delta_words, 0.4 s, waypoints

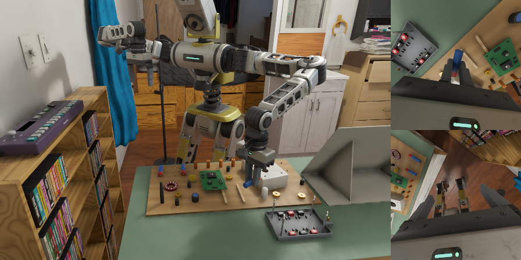R -235 242 1084, 0 100 0, -78 0 63, 110. L 177 466 669, 0 100 0, -64 0 77, 17. Base. Camera 569, 0 40 92, 100 0 0

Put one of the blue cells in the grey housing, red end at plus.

R right 0 L right 89 up 6 near 62 ccw 40 close 6 B500500500
